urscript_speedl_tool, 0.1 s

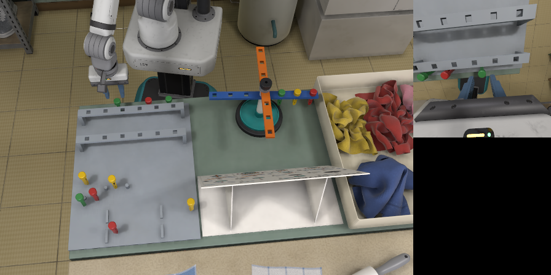R -284 1094 794, 0 100 0, -100 0 -9, 37. Camera 1208, 1 87 50, 100 -1 0

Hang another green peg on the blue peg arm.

speedl(in_tool([0.002, 0.000, 0.070, 0.00, 0.00, 0.00]), a=5)
rq_move(170)
